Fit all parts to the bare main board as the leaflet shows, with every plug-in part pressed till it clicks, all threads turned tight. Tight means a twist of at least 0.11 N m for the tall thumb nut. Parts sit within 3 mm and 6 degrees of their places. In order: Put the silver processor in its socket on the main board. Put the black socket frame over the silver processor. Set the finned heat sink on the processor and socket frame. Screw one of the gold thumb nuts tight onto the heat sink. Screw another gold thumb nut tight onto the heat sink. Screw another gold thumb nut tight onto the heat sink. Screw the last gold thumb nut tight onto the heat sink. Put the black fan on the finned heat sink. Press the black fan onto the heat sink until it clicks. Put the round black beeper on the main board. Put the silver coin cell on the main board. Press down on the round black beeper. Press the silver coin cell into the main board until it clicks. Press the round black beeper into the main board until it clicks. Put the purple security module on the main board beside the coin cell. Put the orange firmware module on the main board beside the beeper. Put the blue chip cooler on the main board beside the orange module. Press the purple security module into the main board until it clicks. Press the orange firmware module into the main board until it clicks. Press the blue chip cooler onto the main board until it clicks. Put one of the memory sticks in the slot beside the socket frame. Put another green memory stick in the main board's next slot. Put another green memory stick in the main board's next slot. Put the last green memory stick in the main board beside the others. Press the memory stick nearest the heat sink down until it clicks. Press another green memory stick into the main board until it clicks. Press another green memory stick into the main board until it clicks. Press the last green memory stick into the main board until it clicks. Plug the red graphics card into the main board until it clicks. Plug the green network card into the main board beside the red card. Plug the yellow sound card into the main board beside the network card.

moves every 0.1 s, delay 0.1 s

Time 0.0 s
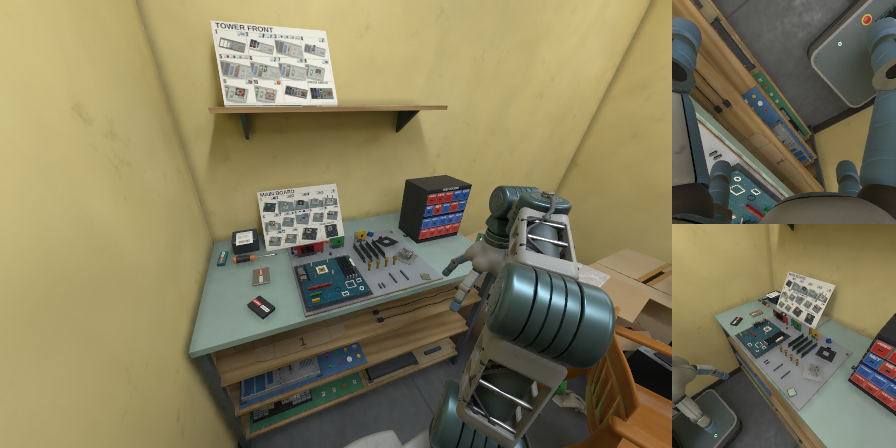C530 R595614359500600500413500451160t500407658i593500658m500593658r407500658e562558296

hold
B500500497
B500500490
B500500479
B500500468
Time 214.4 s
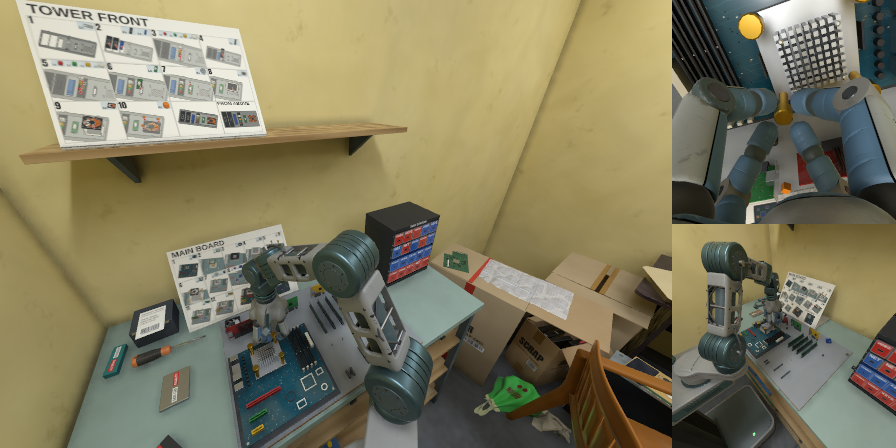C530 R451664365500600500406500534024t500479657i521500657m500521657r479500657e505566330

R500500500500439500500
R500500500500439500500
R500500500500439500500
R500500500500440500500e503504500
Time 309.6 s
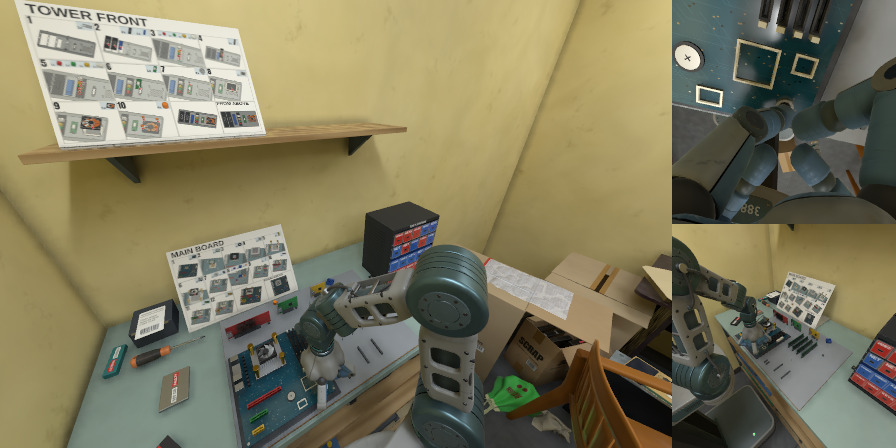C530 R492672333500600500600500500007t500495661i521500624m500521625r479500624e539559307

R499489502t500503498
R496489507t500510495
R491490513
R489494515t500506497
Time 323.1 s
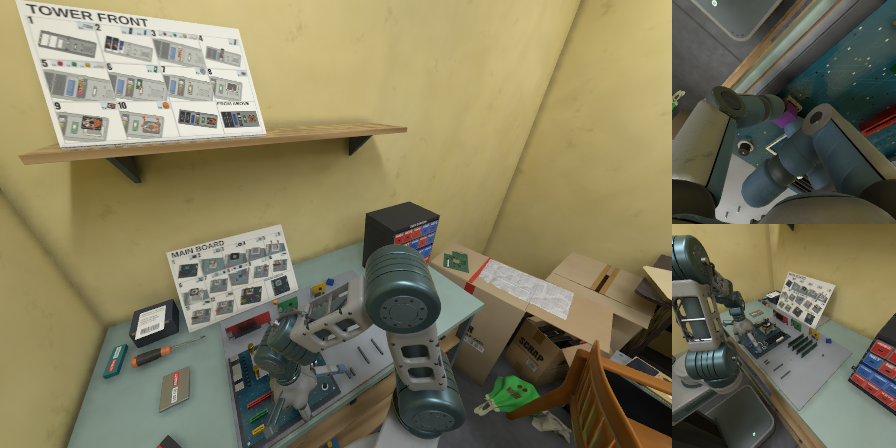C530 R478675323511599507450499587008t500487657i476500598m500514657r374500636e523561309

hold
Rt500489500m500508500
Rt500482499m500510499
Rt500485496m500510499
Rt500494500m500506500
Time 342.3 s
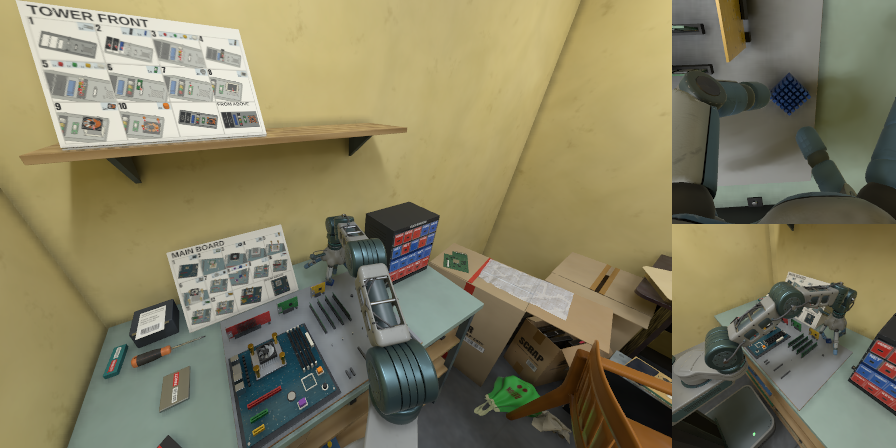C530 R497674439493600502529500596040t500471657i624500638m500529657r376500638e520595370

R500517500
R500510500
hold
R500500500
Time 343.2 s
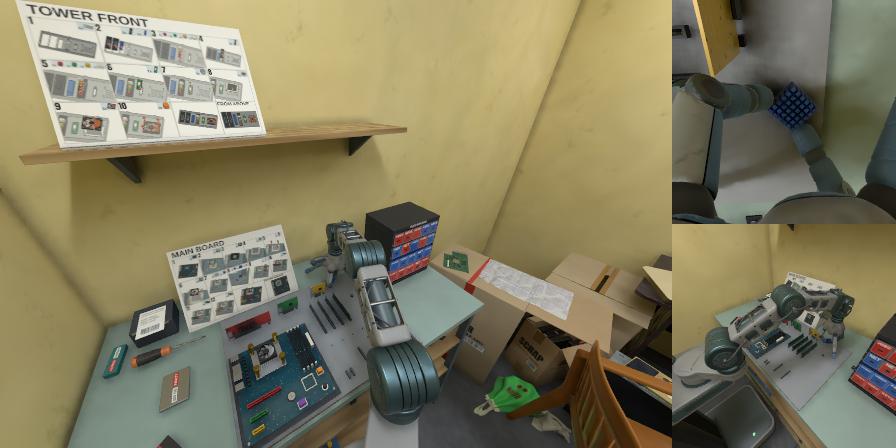C530 R497679440493600502530500596029t500475658i624500638m500523658r376500638e520596371

Rt500501500m500499500
Rt500508496i497500502m500486494r502500501
Rt500516491i493500506m500473485r505500504
Rt500522487m500465477r507500506
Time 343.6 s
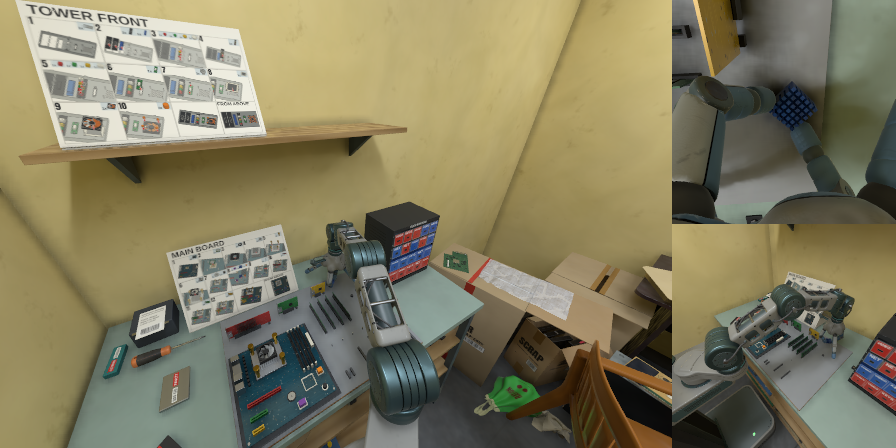C530 R497679440493600502530500596025t500478657i621500640m500521657r378500640e520596371

Ri493500505r507500505
Ri493500505r507500505
R500499500i493500505r507500505
R500495500t500520490i493500505r507500505
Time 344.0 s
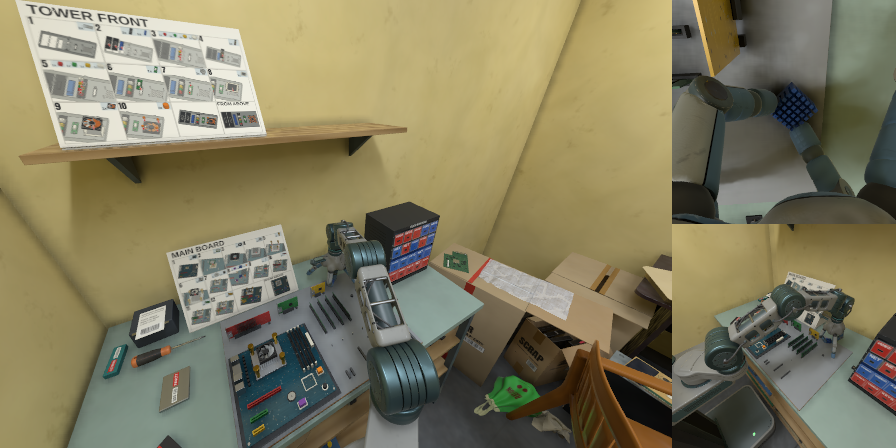C530 R497679440493600502530500596023t500479656i613500646m500521657r386500646e520596371

R500488500i493500505r507500505
R500480499i493500504r507500505e502494496
R500473498i493500504r507500504e503492495
R499467493500501500500t500520489i492500504r508500504e503486491
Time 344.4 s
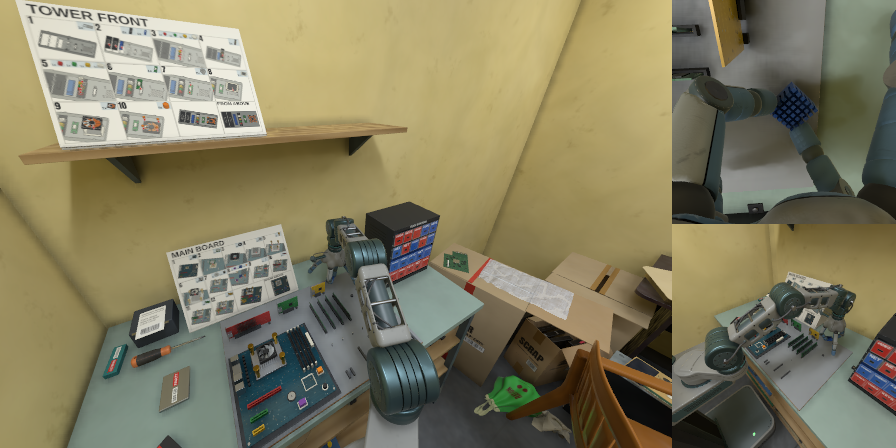C530 R497673439493600502530500596023t500479656i606500651m500521657r393500651e520594370

R498464486500503500500i493500504r507500504
R497470473500506499500i494500503r507500503
R495479461500508499500
R493491451499509500500
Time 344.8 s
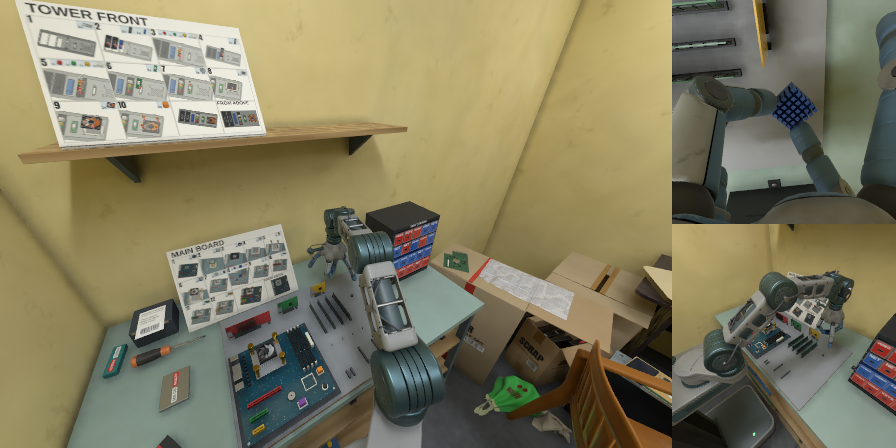C530 R496659429494600503537499593023t500479656i598500655m500521657r402500655e522581359

R493500446499511500500
R493505445499511500500
R493506444499511500500
R493507444499511500500
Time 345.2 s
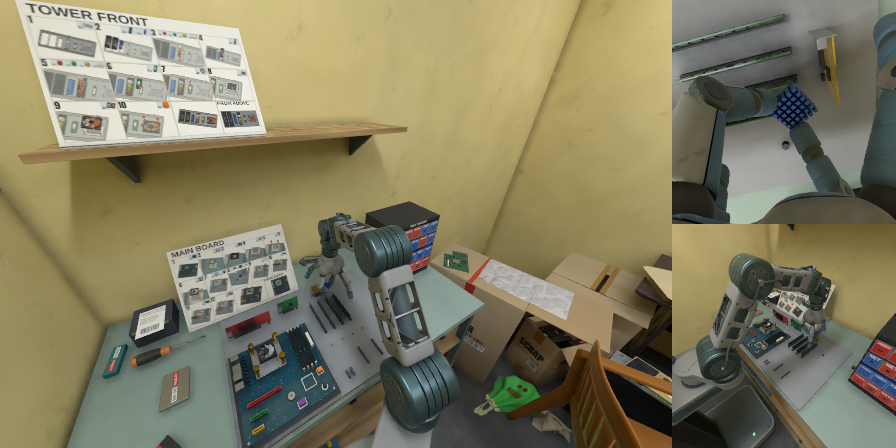C530 R492660406494600504551499586023t500479656i598500655m500521657r403500656e525569342

R493507443499511500500
R493507443499511500500
R493507444499511500500
R493507444499511500500
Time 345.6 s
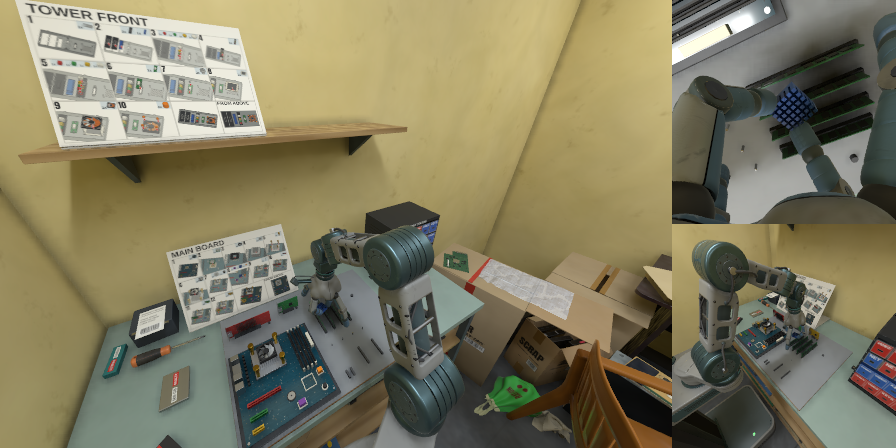C530 R489663382495600505565499576023t500479656i598500655m500521657r403500656e529562327

R492507444499511500500
R492506444499511500500
R493506445499511500500
R493507444499511500500
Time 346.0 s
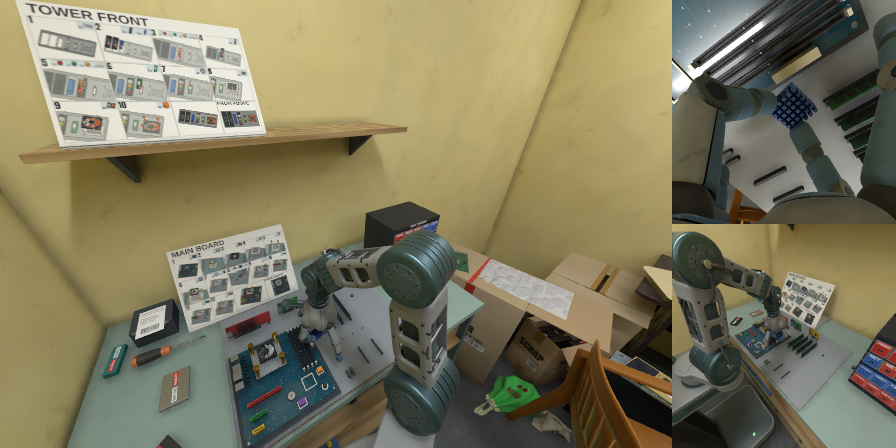C530 R486666358496600506577499564023t500479656i598500655m500521657r403500656e533559316

R493507445499511500500m500465477
R493506449499510500500
R494506457499509500500e505501490
R496510473499506500500e498502494
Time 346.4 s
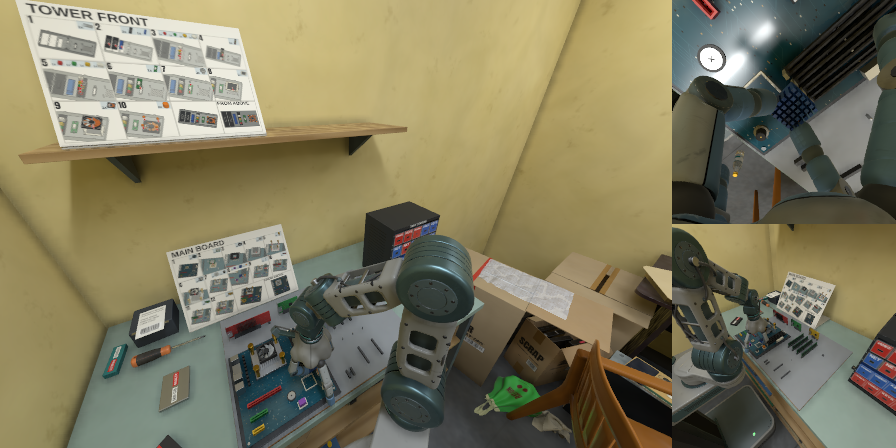C530 R483668339497600506584499554023t500479656i598500655m500521657r403500656e536558311

R499513487
R498510497
R499504500
hold
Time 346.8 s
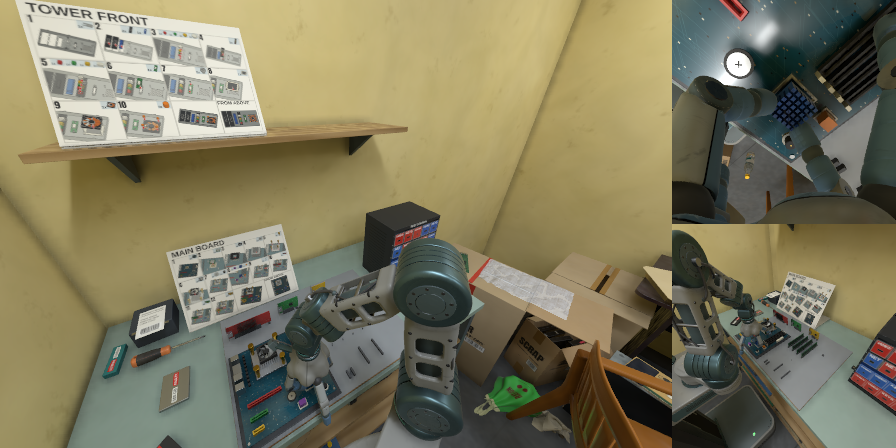C530 R482672333497600506586500550023t500479656i598500655m500521657r403500656e534559310

hold
R499502501502500500500
R500504501503501501500
R500505501
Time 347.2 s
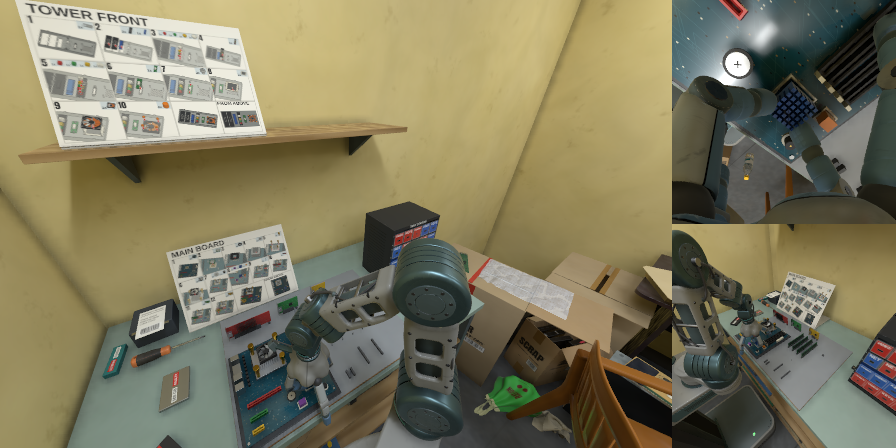C530 R482673334496600508587499550023t500479656i598500655m500521657r403500656e534559310

R500505500501500500500
hold
Rt500519490m500465476
hold
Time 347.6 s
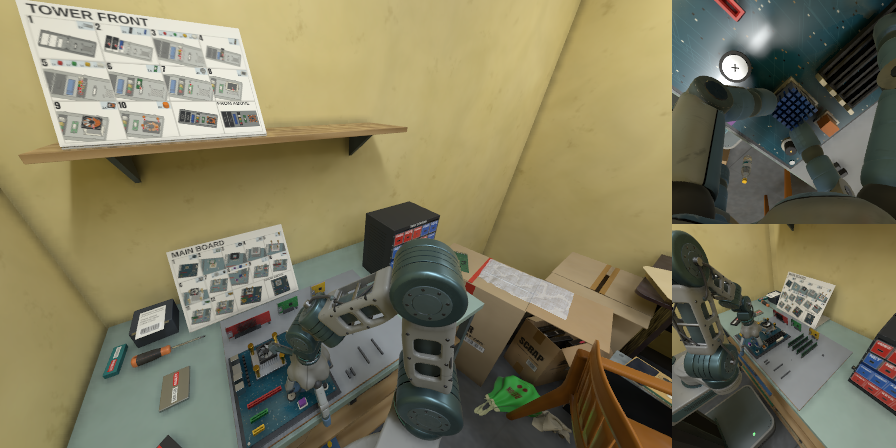C530 R482675334496600509587499550023t500478656i598500655m500521657r403500656e533559310

hold
Rt500510495m500481490e500502497
Rt500501500m500501500
R500500500t500498500m500502500
Rt500497500m500504500
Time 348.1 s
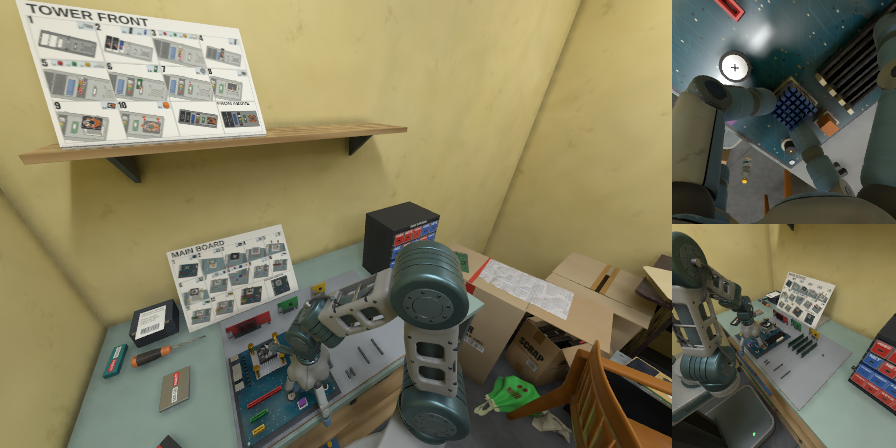C530 R482675334497600509587498550025t500477656i598500655m500521657r403500656e532559310

hold
Rt500498500i502500499m500503500r498500499
Ri511500494m500503500r489500495
Rt500499501i515500491r486500492
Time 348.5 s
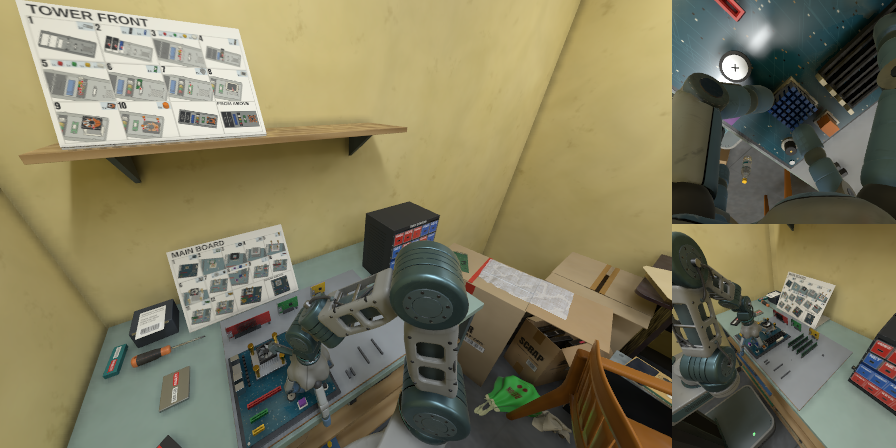C530 R482675334497600509587499550032t500474656i598500655m500526657r403500655e533559310

R500496500t500498501i515500491r482500489
R501490499i513500491m500501500r486500490
R505488492i510500493r490500493
R511490481i508500494r493500495
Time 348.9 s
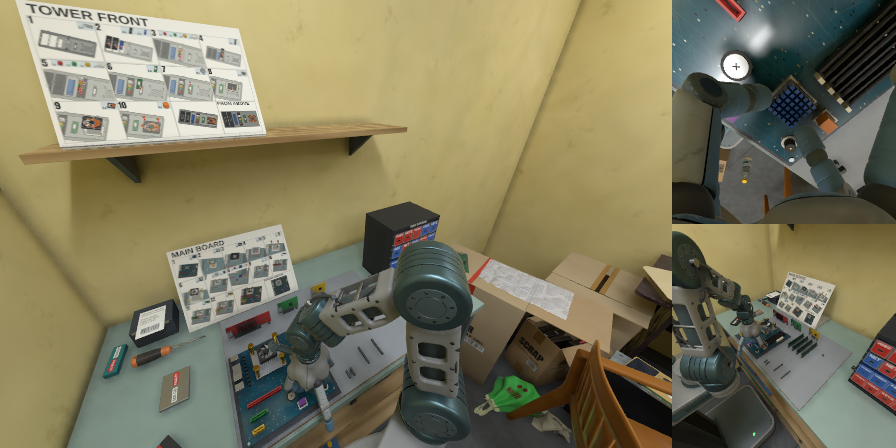C530 R483672333496600509587499550036t500473657i615500645m500527657r384500645e536559308

R515494475i506500495
R500500500i505500496r495500496
hold
hold
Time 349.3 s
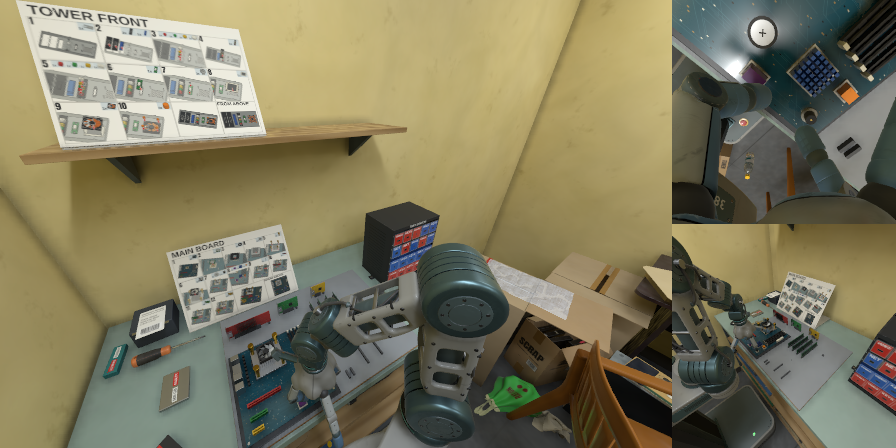C530 R484670330496599509587499550036t500472657i623500639m500528657r378500640e538558308

hold
Rr499500499
hold
R498496502499500500500
